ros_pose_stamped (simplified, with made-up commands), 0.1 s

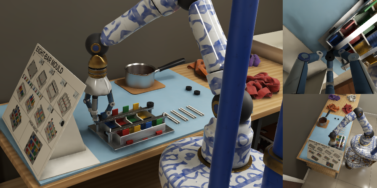R 443 212 78, 1 -1 -100, -95 -31 -1, 21, tips 0 -18 146, 15 9 146, -17 10 146. Base. Camera -595 789 701, 74 -53 -41, -57 -82 4
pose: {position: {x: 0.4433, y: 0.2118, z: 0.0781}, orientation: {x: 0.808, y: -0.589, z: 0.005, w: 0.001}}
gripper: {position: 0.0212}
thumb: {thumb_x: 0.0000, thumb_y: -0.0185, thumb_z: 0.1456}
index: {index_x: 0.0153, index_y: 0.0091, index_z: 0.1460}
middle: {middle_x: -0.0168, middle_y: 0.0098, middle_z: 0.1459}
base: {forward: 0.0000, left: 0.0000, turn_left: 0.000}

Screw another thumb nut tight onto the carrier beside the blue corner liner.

pose: {position: {x: 0.4433, y: 0.2119, z: 0.0748}, orientation: {x: 0.789, y: -0.614, z: 0.005, w: 0.001}}
gripper: {position: 0.0059}
thumb: {thumb_x: 0.0000, thumb_y: -0.0116, thumb_z: 0.1428}
index: {index_x: 0.0071, index_y: 0.0054, index_z: 0.1421}
middle: {middle_x: -0.0079, middle_y: 0.0047, middle_z: 0.1419}
base: {forward: 0.0000, left: -0.0001, turn_left: 0.000}
